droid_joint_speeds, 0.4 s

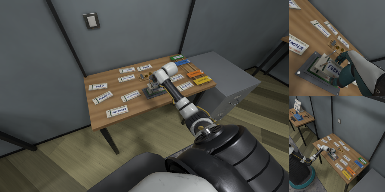R joints 17 36 90 25 -69 10, 518 -475 75, -1 -8 -100, 98 -18 1, 52, tips 15 12 125, 24 79 125, 6 79 126, -10 43 56, -22 42 51. Torso joints 360. Base. Head -34 49. Camera 70 -49 662, 52 -37 -77, -56 -83 1

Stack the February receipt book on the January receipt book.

[-0.02, -0.12, -0.21, -0.10, 0.19, -0.09, 0.62, -0.004, -0.010, 0.000, -0.002, 0.005, 0.001, 0.000, 0.000, 0.000, 0.000, 0.000, 0.000, 0.000, 0.000, 0.000, 0.000, 0.000, 0.000, 0.000, 0.00, 0.00]
